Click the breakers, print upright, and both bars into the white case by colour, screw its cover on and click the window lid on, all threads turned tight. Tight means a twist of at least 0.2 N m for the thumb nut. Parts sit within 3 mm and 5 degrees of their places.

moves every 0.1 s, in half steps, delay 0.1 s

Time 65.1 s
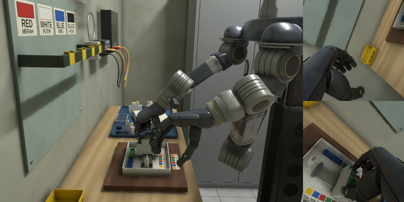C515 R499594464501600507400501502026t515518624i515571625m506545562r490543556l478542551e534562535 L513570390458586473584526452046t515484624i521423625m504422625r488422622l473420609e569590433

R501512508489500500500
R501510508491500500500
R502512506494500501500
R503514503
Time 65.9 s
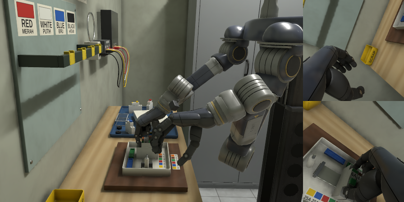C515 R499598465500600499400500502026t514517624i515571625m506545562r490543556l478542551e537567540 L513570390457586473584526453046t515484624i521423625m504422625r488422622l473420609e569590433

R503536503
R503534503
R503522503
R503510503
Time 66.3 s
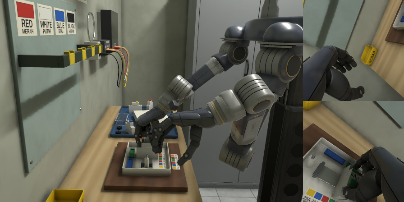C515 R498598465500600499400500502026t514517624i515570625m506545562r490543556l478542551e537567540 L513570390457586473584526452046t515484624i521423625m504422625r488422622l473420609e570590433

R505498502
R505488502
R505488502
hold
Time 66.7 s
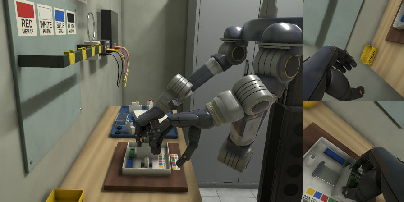C515 R499597465501600500400501502026t515518624i515571625m506545562r490543556l478542551e537567540 L513571390458587473584526452046t515484624i521423625m504422625r488422622l473420609e569591433

R503494503
hold
hold
hold
R501500502t501517497i502482496
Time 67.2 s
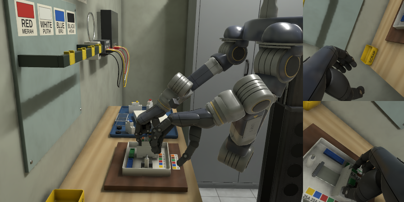C515 R499596465501600500400501502026t515518624i515571625m506545562r490543556l478542551e537566539 L513570390458586473584526453046t515484624i521423625m504422625r488422622l473420609e569590433

hold
R502500504
hold
hold
R502484504e491488500
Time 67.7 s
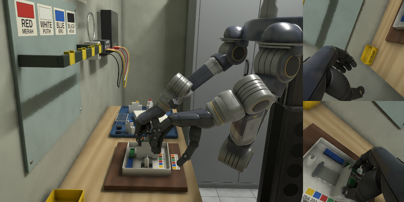C515 R499596465501600500400501502026t515517624i515571625m506545562r490543556l478542551e537567540 L513570390458586473584526453046t515484624i521423625m504422625r488422622l473420609e569590433

R503468503
R501462502
R503468501498500501500
R503480503
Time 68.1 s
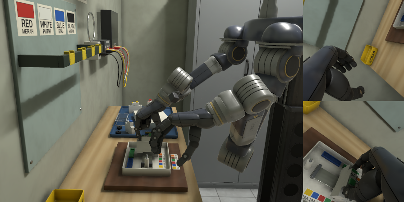C515 R499590465501600500400501502026t515517624i515571626m506545562r490543556l478542551e535564539 L513570390458586473584526453046t515484624i521423625m504422625r488422622l473420609e569590433

hold
R501496502
R501498502
R503500501503500501500
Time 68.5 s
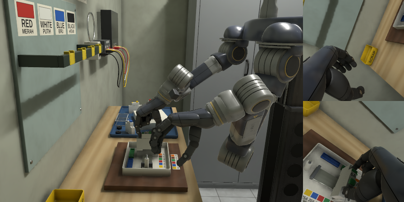C515 R499589465500600500400500502026t515517624i515571626m506545562r490543556l478542551e534563539 L513570390458586473584526452046t515484624i521423625m504422625r488422622l473420609e569590433

R502510495513502501500
R502518488524502500500
R502520490
R502516499
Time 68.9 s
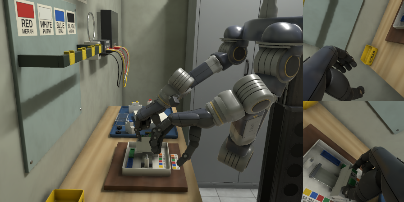C515 R499591464500599511400500502026t515517624i515571626m506545562r490543556l478542551e534561534 L513570390458586473584526453046t515484624i521423625m504422625r488422622l473420609e569590433

R503516507494500501500
R502514510489500500500
R501512508489500500500
R501512506491500500500
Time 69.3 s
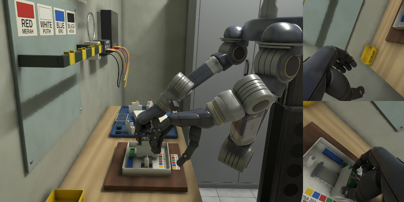C515 R499595464500600507400500503026t515517624i515571626m506545562r490543556l478542551e535564536 L513570390458586473584526452046t515484624i521423625m504422625r488422622l473420609e569590433

R502514504
R503518503
R503524503e502504506
R502534504
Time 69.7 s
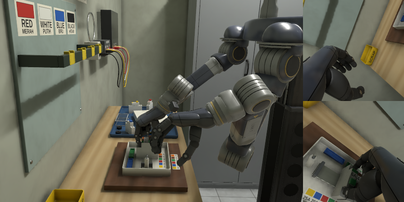C515 R498597464500600503400500502026t514518624i515571625m506545562r490543556l478542551e537566538 L513570390458586473584526453046t515484624i521423625m504422625r488422622l473420609e569590433

R502542504
R503550503
hold
R503548503
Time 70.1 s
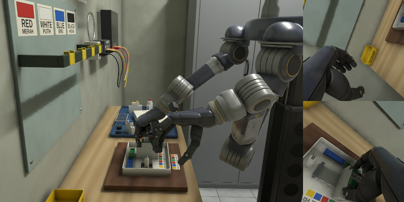C515 R498598465499600502400499503027t513516624i514569625m506545562r490543556l478542551e536566539 L514570390457586473584527452046t515484624i521423625m504422625r488422622l473420609e570590433

R503534503
R505518502
R505502502
R505490502
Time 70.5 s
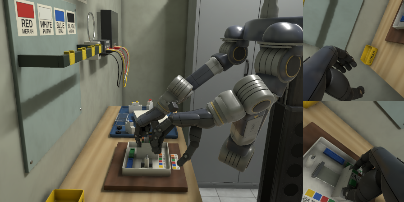C515 R498598465500600503400500503027t514516624i515569625m506545562r490543556l478542551e536566538 L513571390458586473584526452046t515484624i521423625m504422625r488422622l473420609e570591433

R505488502
hold
hold
hold
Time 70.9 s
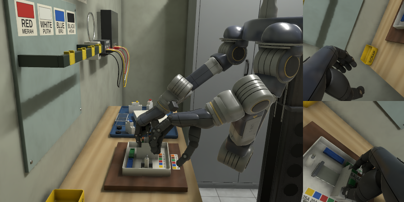C515 R498597465501600504400500503026t514517624i515570626m506545562r490543556l478542551e536566538 L513570390458586473584526453046t515484624i521423625m504422625r488422622l473420609e569590433

R503494501t501513498i502487497
R501490502t500504499i500495499
R502470506t500499500i500501500
R502444514t500498500i500502500e484478503
R504430540t500497500i500503500e481478521
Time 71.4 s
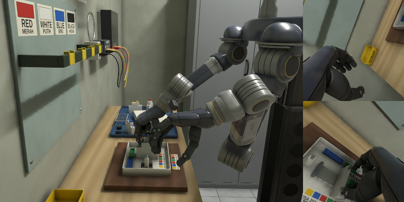C515 R498594465500600504400500502028t514516624i515571626m506545562r490543556l478542551e536565538 L513570390458586473584526453046t515484624i521423625m504422625r488422622l473420609e569590433

R503432568t500490500i500513500m500499505r500498504l501498502e486486543
R501450593i500514500m500498507l500499503e496502565
R502470610t501495500i500510500m500499508r500498507l501498506e508514584
R503480618m500500506r500500504e519520590
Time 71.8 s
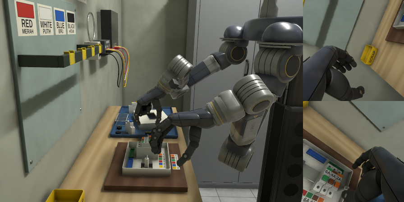C515 R499580478500600503400500502040t514509624i515582626m506544567r490542558l478540553e533562547 L513570390458586473584526452046t515484624i521423625m504422625r488422622l473420609e569590433

R503484618m500500505r500500502l500500502e528520590
R503486618r500500502l500500502e534518588
R503484618e541518585
R503486617501498502500e554520584
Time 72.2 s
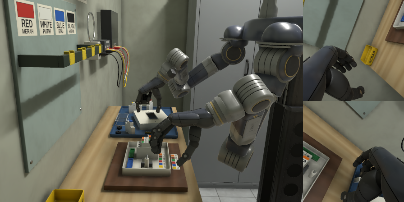C515 R499577504500600503400500502042t515507624i515586626m506544574r490541563l478540557e539567568 L513570390458586473584526452046t515484624i521423625m504422625r488422622l473420609e569590433

R503490617499494507500r500500502l500500501e574528579
R506494615497484519500l500500501e618564556
R510496613496474532500e663598510
R511498606504468540500r500499501e674602459
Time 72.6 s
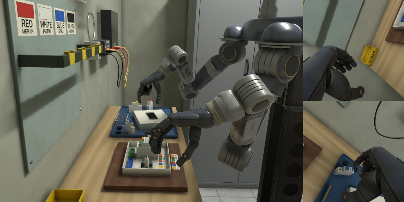C515 R499574530493600501400493496042t515507624i515586626m506544574r490541565l478539559e558575584 L513570390458586473584526452046t515484624i521423625m504422625r488422622l473420609e570590433

R510502598511468541500e655582420
R506506595519468538500e622552410
R506508600529468536500e585528424
R505510607533464527500
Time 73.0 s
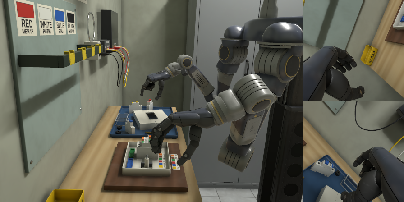C515 R500574553464593502411466471042t515507624i515586626m506544574r490540566l478539559e591593569 L513570390458586473584526453046t515484624i521423625m504422625r488422622l473420609e569590433

R504514614539462509500
R503516617542462497500
R503518617540460491500
R502520615533460481500
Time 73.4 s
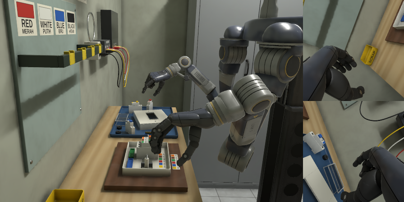C515 R500577577452587515427470438042t515507624i515586626m506544574r490540566l478539559e596591575 L513570390458586473584526452046t515484624i521423625m504422625r488422622l473420609e569590433

R500520611525462467500
R497518604513464460500e460400620
R496514597501468458500e452394601
R499514592495472459500e440402572
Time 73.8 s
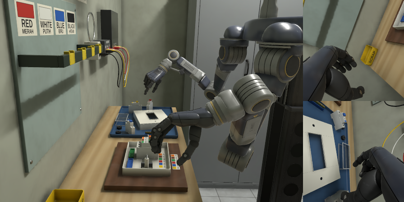C515 R500582602467593518446497416042t515507624i515586626m506544574r490540566l478539559e590575601 L513570390458586473584526452046t515484624i521423625m504422625r488422622l473420609e569590433

R498514577490476467500e437420545
R498516566489482474500e440432528
R498520562490484476500
R501522552489486481500
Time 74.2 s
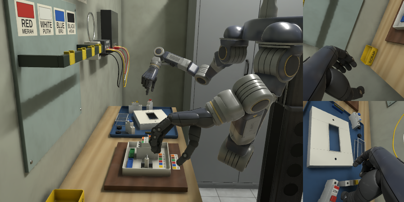C515 R500586620489599507464503407042t515507624i515586626m506544574r490540566l478539559e578556613 L513570390458586473584526452046t515484624i521423625m504422625r488422622l473420609e569590433

R502528534492490486500
R502528519497494493500
R503514507
hold
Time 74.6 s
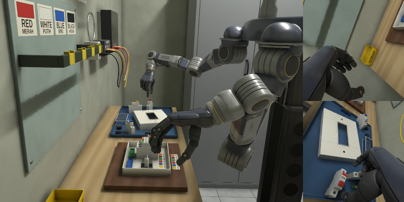C515 R500591628500600500472500404042t515507624i515586626m506544574r490540566l478539559e566547613 L513570390458586473584526452046t515484624i521423625m504422625r488422622l473420609e569590433

hold
hold
hold
hold
R502498495
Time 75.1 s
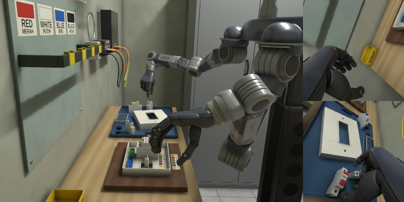C515 R501592628500600500472500404042t515507624i515586626m506544574r490540566l478539559e566547613 L513570390458586473584526452046t515484624i521423625m504422625r488422622l473420609e569590433

hold
hold
hold
R504518498t500505500i500497500
R503538497
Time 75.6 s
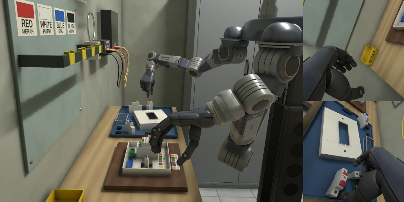C515 R501592628500600500472500404042t515507624i515586626m506544574r490540566l478539559e567547613 L513570390458586473584526452046t515484624i521423625m504422625r488422622l473420609e569590433

R501544497i500497500
R502536499500502500500t500504500i500496500
R502526499i500496500
R502514499t500503500i500496500
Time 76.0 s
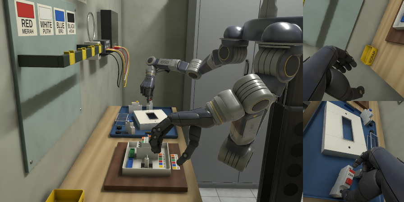C515 R501601628500600500472500404035t515512624i515582626m506544574r490540566l478539559e566550611 L513570390458586473584526452046t515484624i521423625m504422625r488422622l473420609e569590433

R501506497t500503500i500495500
Rt500504500i500495500
Rt500504500i500494500
R504498498t500504500i500494500
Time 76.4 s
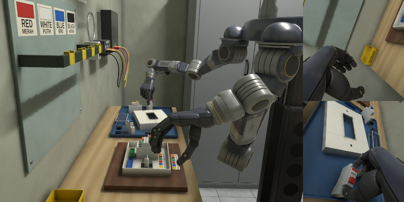C515 R501603628500600500471500404029t515516624i515576626m506544574r490540566l478539559e566551611 L513570390458586473584526452046t515484624i521423625m504422625r488422622l473420609e569590433

Rt500504500i500498500
Ri500494499
R502496499t500510498i501488497m500500498r500500498l501500498
R502490499t501516496i502481495m500500497r500500497
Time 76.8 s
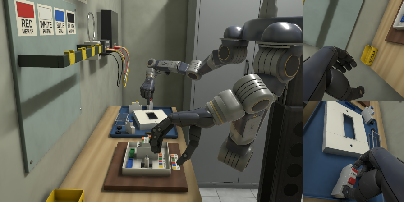C515 R501603628500600500471500404026t515518625i515574626m506544574r490540566l478539559e566551611 L513570390458586473584526452046t515484624i521423625m504422625r488422622l473420609e569590433

R501470497t501518496m500500497l501500497
R501448497t501519496m500500497r500500497
R503428497i502483496m500500497r500500497l500500498
R503416492m500500497l500500498e507474512
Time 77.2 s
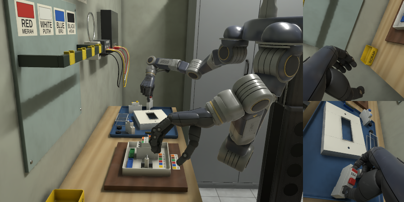C515 R501597628500600500471500404024t515518624i515572625m506544571r491540563l479539556e566550612 L513570390458586473584526452046t515484624i521423625m504422625r488422622l473420609e569590433

R504418468504504505500m500500497r500500497l500501498e525496513
R502430440507510510500e542526506
R504454420507514517500m500500497r499500497l500501498e550550496
R506472408509514520500
